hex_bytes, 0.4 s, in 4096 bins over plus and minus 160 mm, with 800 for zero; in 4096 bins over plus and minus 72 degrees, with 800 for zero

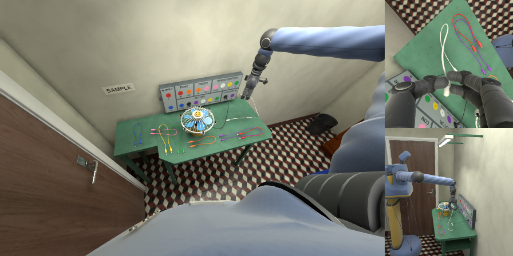R 373 595 728, -3 100 2, -44 0 -90, 0, tips 0 -12 159, 15 4 159, -15 11 160. Base. Head -12 53. Camera 846, 0 80 60, 100 0 0

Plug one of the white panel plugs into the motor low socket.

7E16B02D78127FF9DAFFF800800800800800800800800800800800800800800
